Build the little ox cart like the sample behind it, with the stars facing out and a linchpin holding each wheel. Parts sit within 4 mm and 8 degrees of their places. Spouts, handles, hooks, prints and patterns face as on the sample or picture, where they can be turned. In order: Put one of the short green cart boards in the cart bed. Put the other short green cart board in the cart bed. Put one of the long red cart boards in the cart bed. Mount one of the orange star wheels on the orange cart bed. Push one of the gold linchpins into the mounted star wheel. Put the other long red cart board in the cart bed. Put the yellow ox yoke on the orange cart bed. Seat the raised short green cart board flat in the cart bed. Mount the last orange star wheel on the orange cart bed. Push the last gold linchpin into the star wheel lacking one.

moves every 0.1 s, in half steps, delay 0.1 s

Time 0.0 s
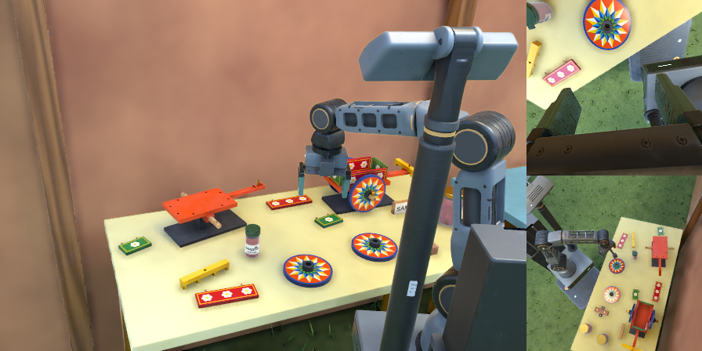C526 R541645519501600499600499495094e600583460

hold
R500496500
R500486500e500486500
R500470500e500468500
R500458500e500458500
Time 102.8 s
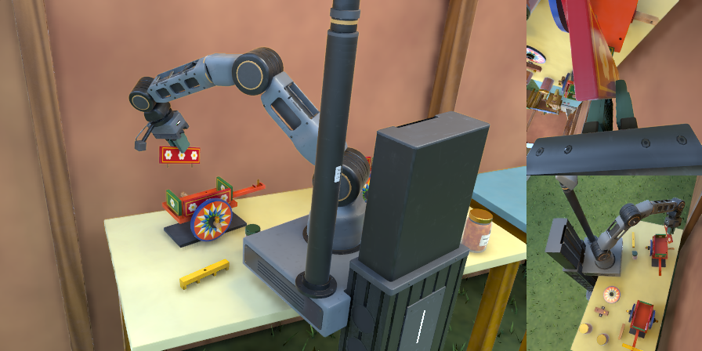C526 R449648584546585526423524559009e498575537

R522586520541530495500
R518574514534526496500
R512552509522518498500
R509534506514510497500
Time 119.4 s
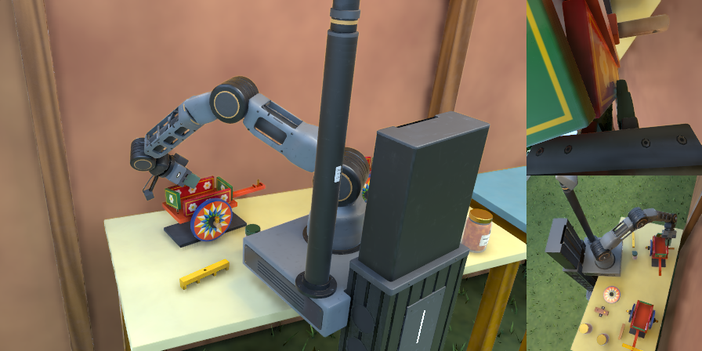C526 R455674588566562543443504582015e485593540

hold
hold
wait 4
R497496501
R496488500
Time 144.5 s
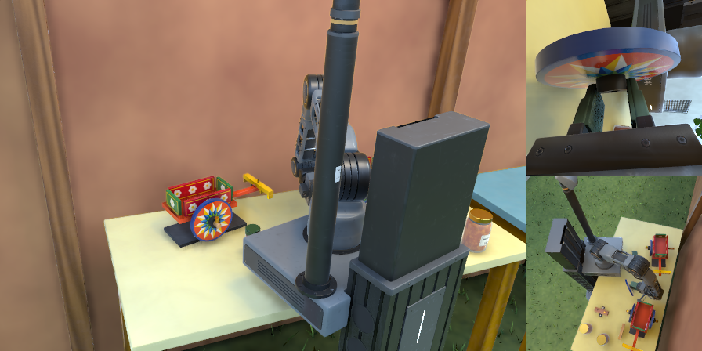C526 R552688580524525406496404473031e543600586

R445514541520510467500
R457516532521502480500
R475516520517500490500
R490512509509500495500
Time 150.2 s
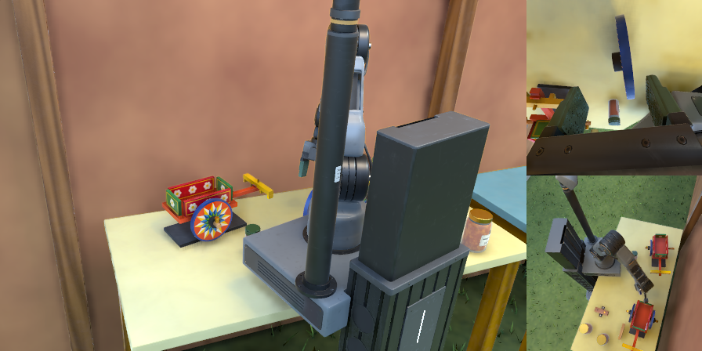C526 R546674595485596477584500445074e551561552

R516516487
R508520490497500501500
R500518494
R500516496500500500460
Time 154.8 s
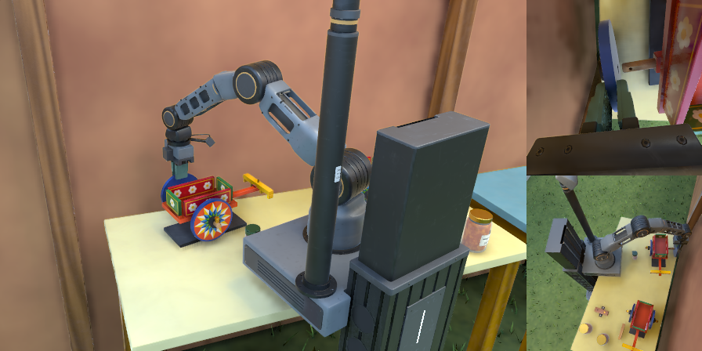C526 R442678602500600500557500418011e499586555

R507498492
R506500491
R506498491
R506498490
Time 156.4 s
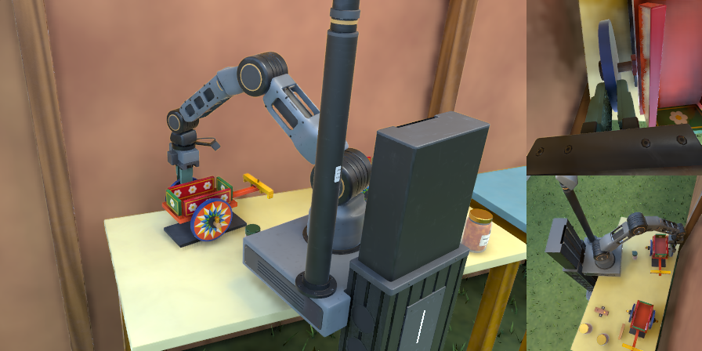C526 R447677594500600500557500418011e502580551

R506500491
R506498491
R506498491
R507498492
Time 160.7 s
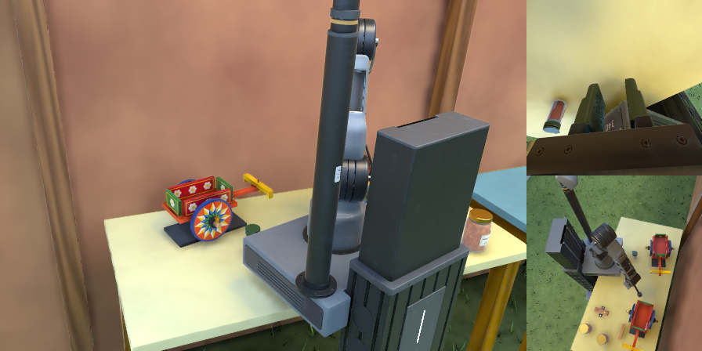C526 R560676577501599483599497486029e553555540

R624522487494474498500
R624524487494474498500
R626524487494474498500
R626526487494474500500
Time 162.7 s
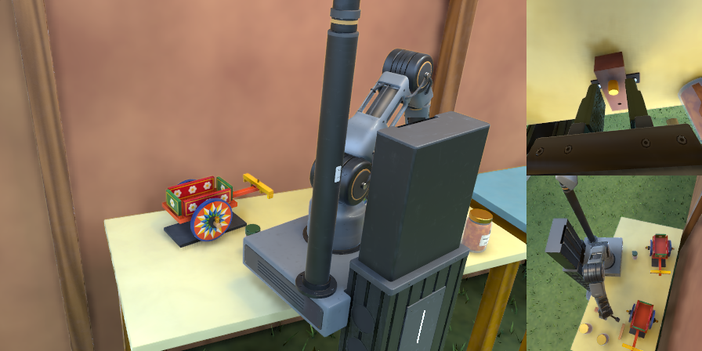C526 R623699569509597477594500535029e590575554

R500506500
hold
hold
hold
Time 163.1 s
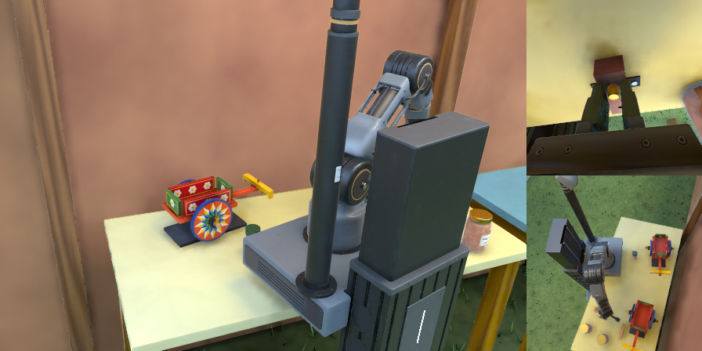C526 R623700569509597477594500535014e591576554

hold
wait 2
R500494500
R500488500
R500478500
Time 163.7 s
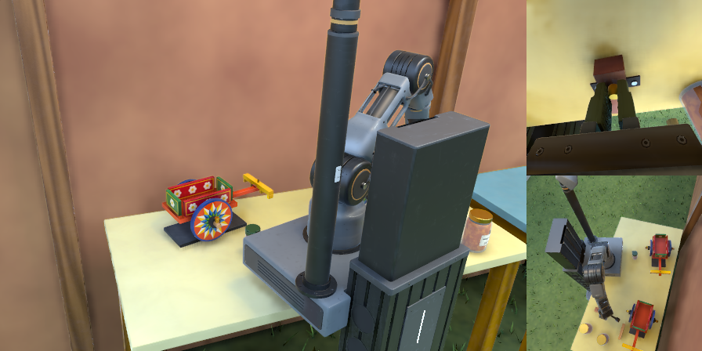C526 R623700569509597477593500535012e591576554

R496468500
R477456504500498500500
R455452506500496500500
R426450512500496500500
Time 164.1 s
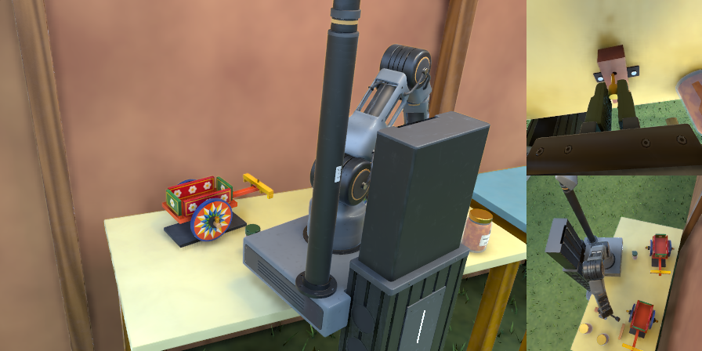C526 R621693569509597477593500536012e587571551

R403452515499494502500
R389458518499494502500
R383464518499496502500
R381468517500496500500
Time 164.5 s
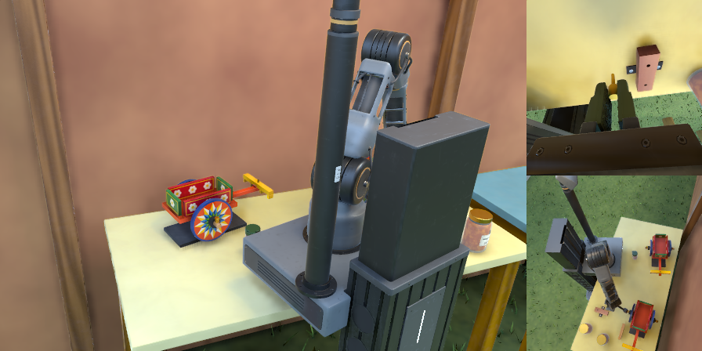C526 R602683573510597477592500540012e572562548

R379470517499494502500
R379472518499494502500
R379474518499496502500
R379474518499496502500
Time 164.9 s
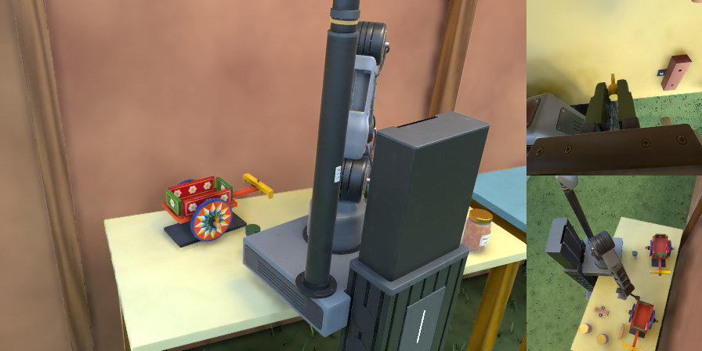C526 R576676577512597477590499544012e558557543

R379474518501494503500
R378476520501494503500
R379478518499496502500
R379478518499496502500
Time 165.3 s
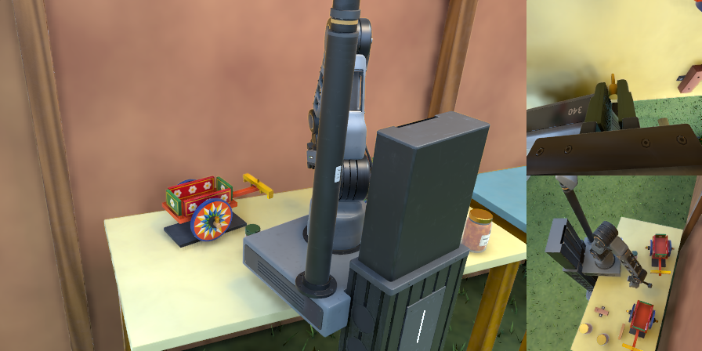C526 R550670581513597478588499548012e548555540

R380478519499496502500
R383480518499496502500
R383480518499496502500
R383480518499494502500
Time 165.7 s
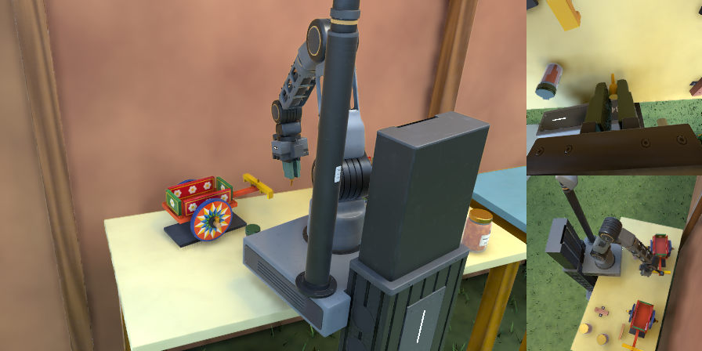C526 R525666585514597478586499551012e539556541

R385482519
R388486518499496502500
R392486517499496502500
R395488516499496502500
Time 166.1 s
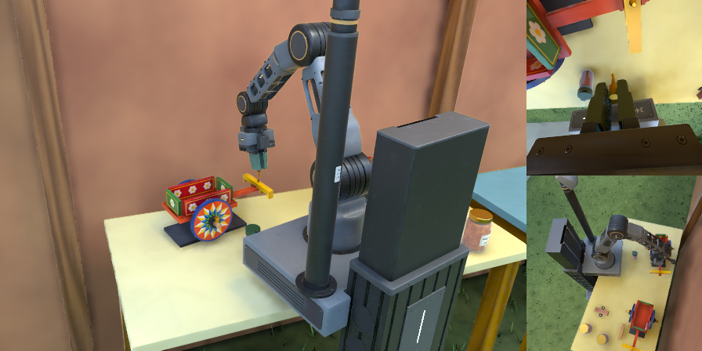C526 R501662589514597479584499554012e529560544

R399488516500496500500
R403490515500496500500
R408492515
R412494515
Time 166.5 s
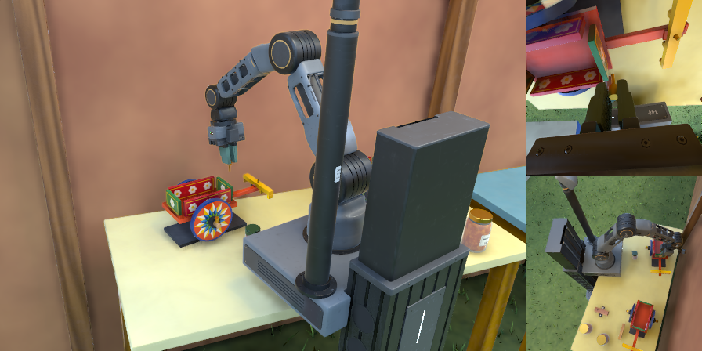C526 R479659592515597479582499557012e519566548

R418496512
R423498510
R427498510
R434502510
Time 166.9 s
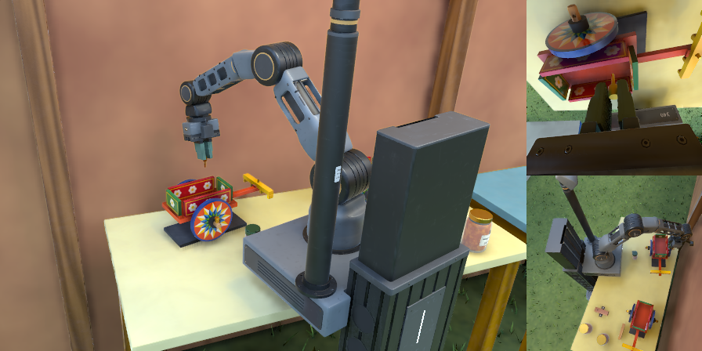C526 R460658595515597479582499557012e509574552

R442510509
R456522508
R468536505
R482550502
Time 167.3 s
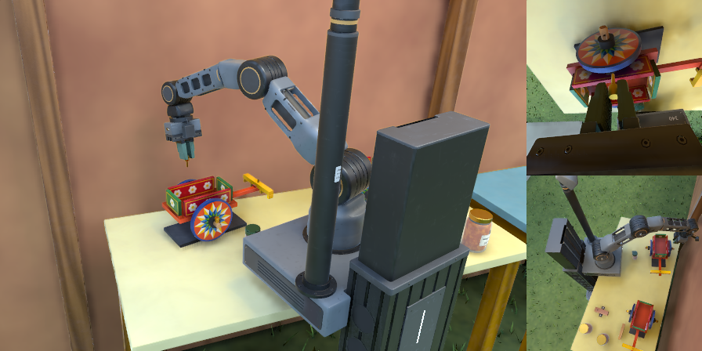C526 R448660597515597479582499557012e501584555

R493560502
R499562502
R500558500
R500546500
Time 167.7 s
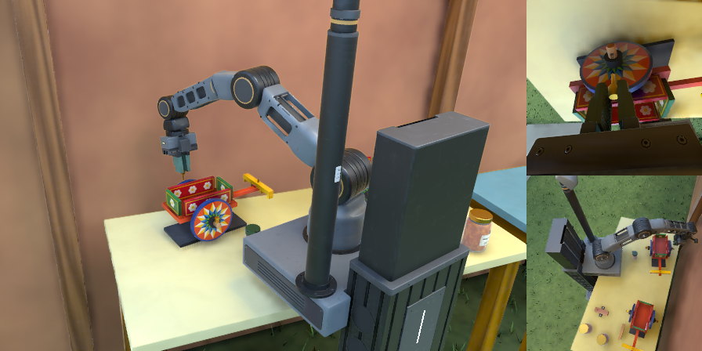C526 R445672597515597479582500557012e497591557

R502530501
R502514501
hold
hold
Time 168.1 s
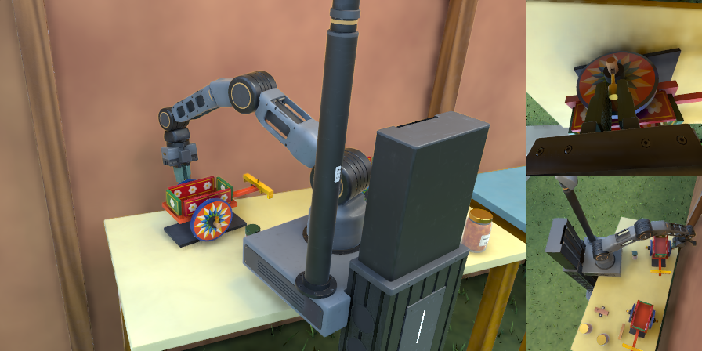C526 R446679597515597479582500557012e496594558

hold
R499498502502500505500
R499496502506500511500
R499494502510500519500
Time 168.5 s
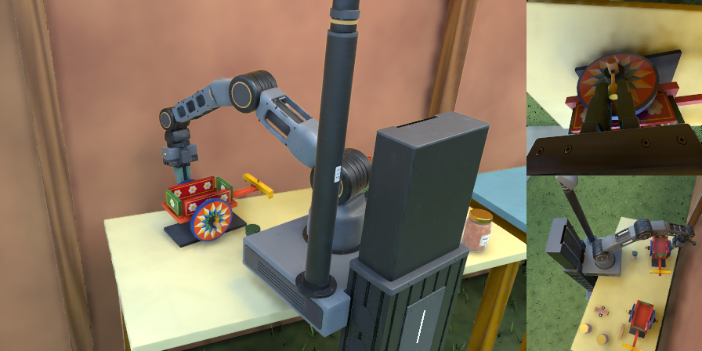C526 R445679598512597480582501557012e496593558

R497494501511500522500
R497496503510502519500
R499498504509500514500
R499498502505500509500
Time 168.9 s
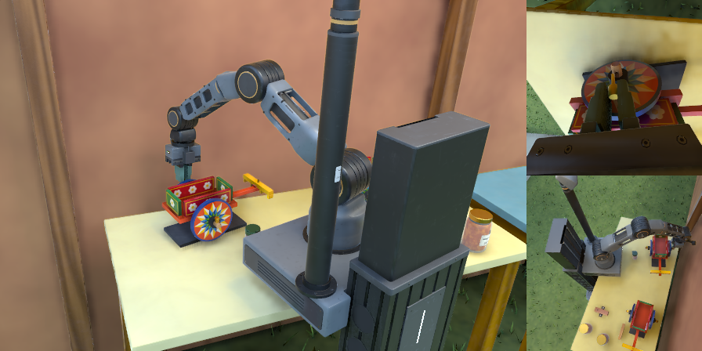C526 R445679598498599488582508556012e500586556

hold
hold
hold
R503502499496500494500
R503504497492500488500
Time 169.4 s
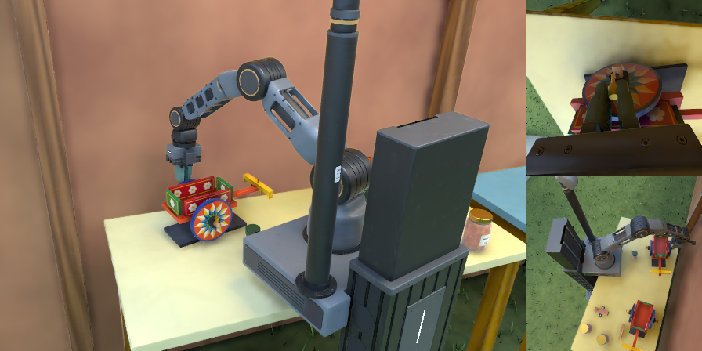C526 R445678598496599489582509556012e501584556

R502506494488498482500
R503508493487498480500
R502508494488498480500
R501504496491498486500
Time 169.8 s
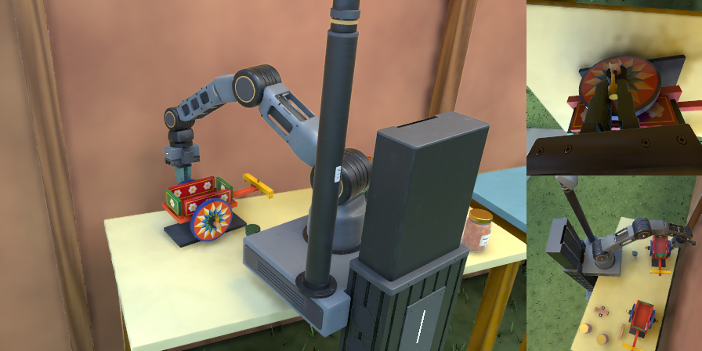C526 R446680597508598481582504557012e498590558

R501502496
R501500498499500497500
hold
hold
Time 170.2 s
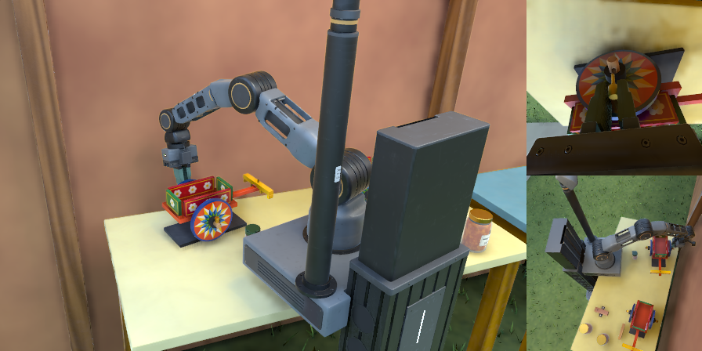C526 R446680596515596477582501557012e496594559

hold
R499502502
R499504502502500501500
R499506502
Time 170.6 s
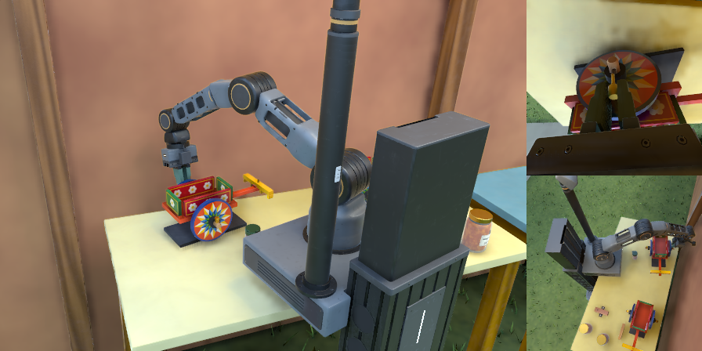C526 R446680597515596477582501557012e496594559

R500506500
R500510500
R500510500
R500508500
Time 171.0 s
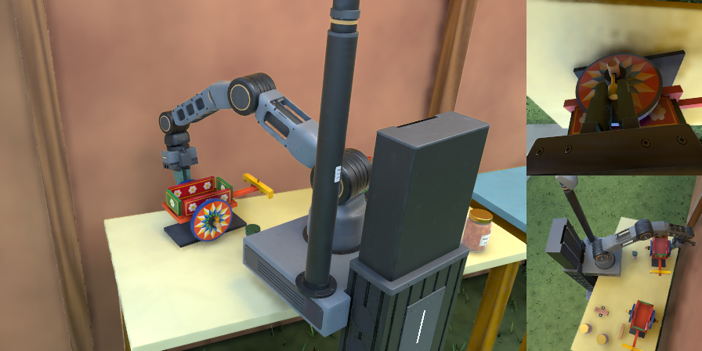C526 R446682597515596478582501557012e495595559

R500512500
R500500500
hold
hold
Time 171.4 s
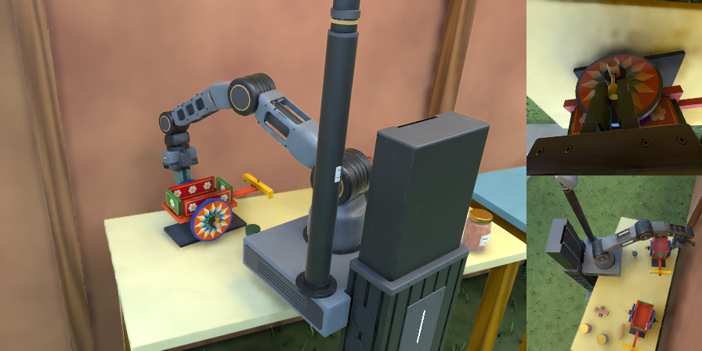C526 R445682597515596478582501557012e495595559

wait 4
R502498501
hold
R502498501
hold
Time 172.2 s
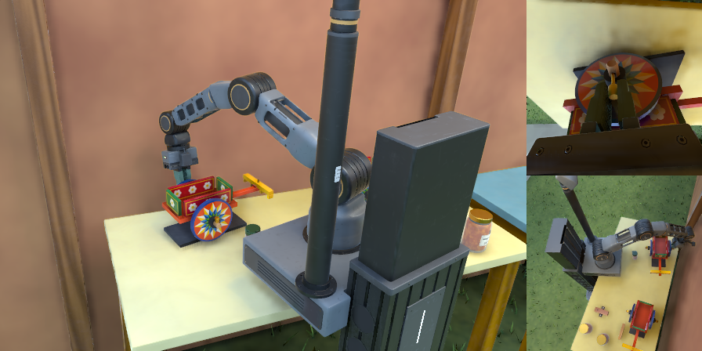C526 R446682597515596478582501557012e496595559

hold
R502500501
R502502501
R500506500
R500510500
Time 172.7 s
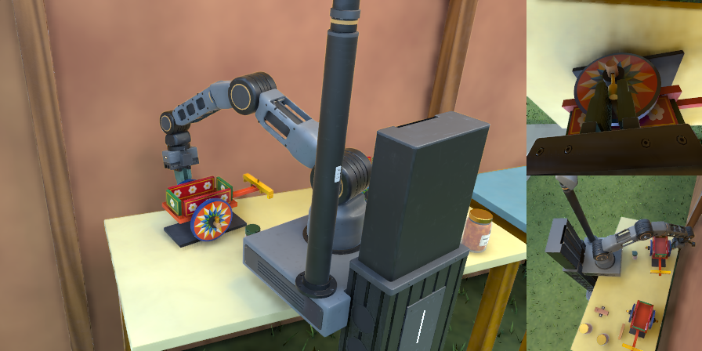C526 R446682597515596478582501557012e496594559

R500510500
R500510500
R500510500
R500510500
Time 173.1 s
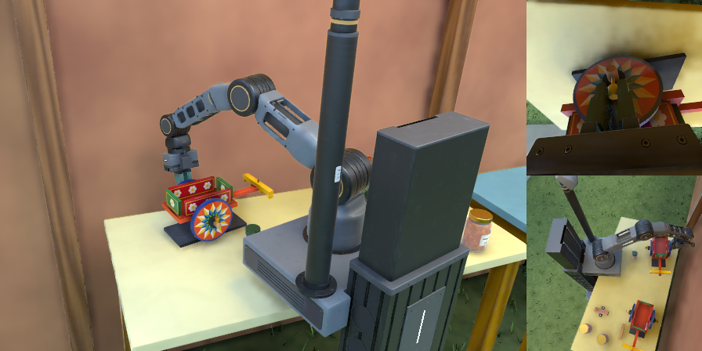C526 R446685597515596478582501557012e495596559

R500510500
R500508500
R500508500
R500506500
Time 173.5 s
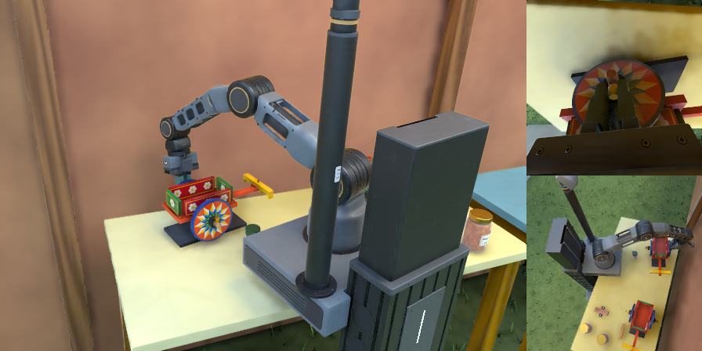C526 R446687597515596478582501557012e495597560

R500506500
hold
hold
R500500500
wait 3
R500500500500500500510
R500500500500500500509
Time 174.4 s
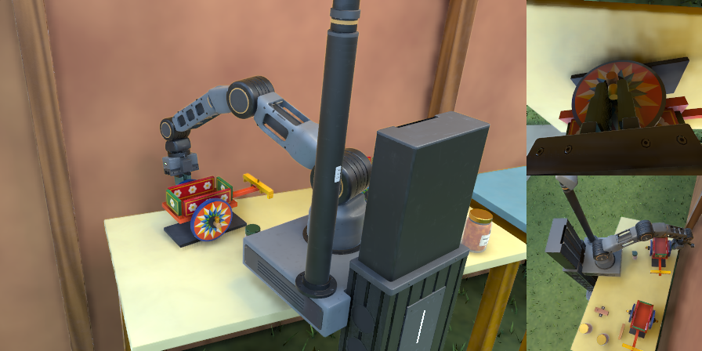C526 R446687597515596478582501557012e495597560

hold
hold
hold
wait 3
R499496502
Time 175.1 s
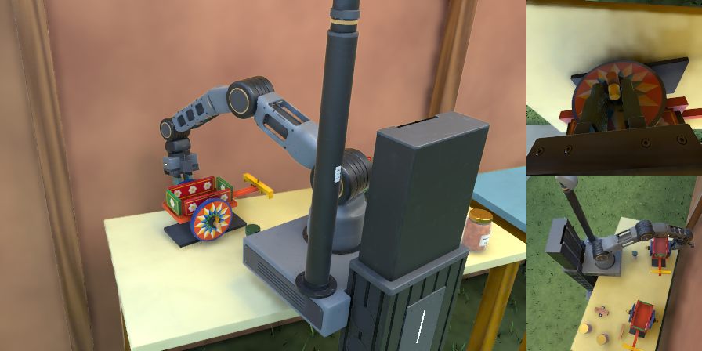C526 R446687597515596478582501557021e495597560

R499490502
R499476502
R499464502500500500540
R499450502500500500540
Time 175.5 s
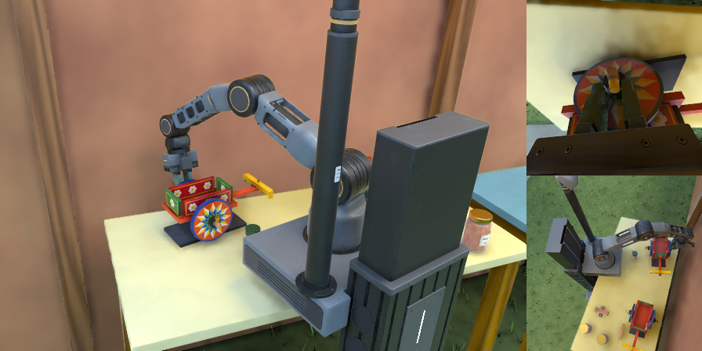C526 R446684597515596478582501557021e495596559

R499440502500500500540
R502436501500500500540
R502440501500500500540
R500454500498500499540
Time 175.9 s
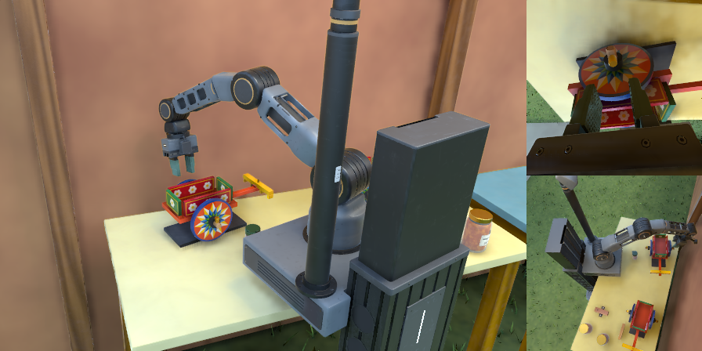C526 R446671597514597478582501557041e497590558

R500470500498500499540
R500486500500500500539
R500494500
hold
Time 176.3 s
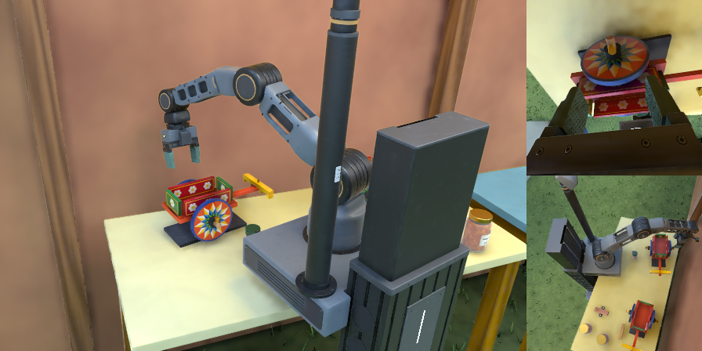C526 R446665597514596478582501557077e499588557

hold
hold
hold
hold
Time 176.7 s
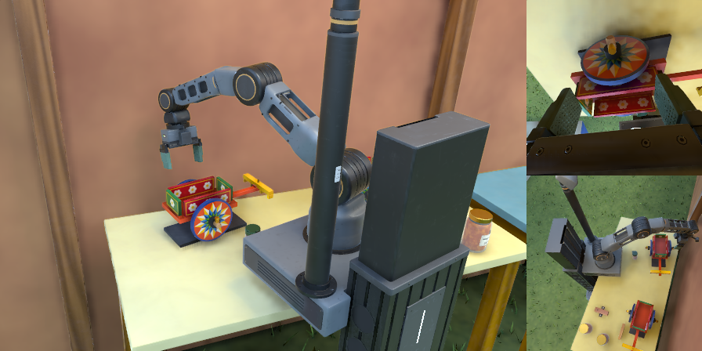C526 R446665597514596478582501557094e499588556

hold
hold
hold
hold
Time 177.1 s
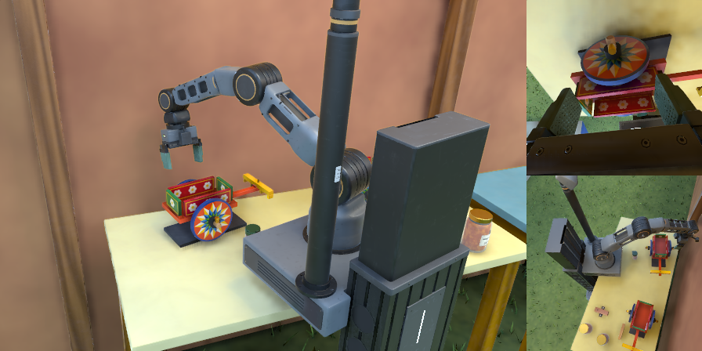C526 R446665597514596478582501557094e499588556

hold
hold
hold
hold
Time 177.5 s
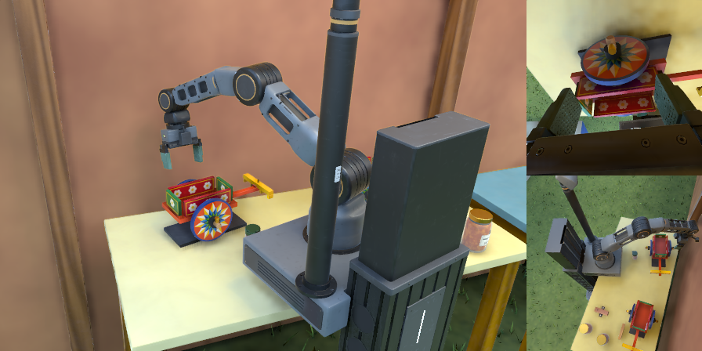C526 R446665597514596478582501557094e499588557

done
